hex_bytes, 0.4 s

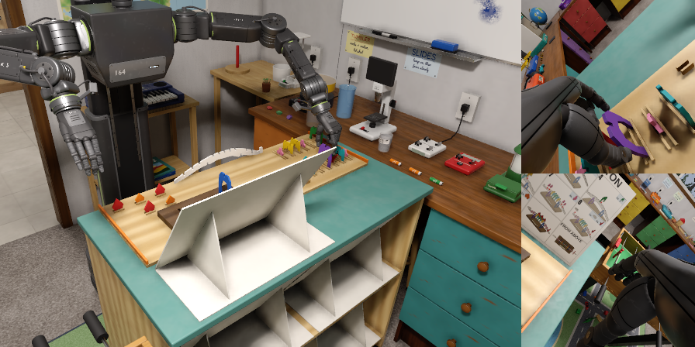R -370 483 847, 0 100 0, 64 0 -77, 81, tips 13 -10 103, 18 89 104, 3 90 105, -11 90 102, -24 88 86. L 242 641 1260, 0 100 0, -64 0 76, 35, tips 13 -7 105, 13 -73 106, 5 -37 62, -8 -34 55, -18 -33 50. Base. Camera 721, 2 51 86, 100 -4 0

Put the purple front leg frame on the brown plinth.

8008008008008008000008008008008008008008008008008008008008008008007FF7FF80E800800800C947FF7DE7FF7FF8368018007FD7E38018037EA8048067EE800800800
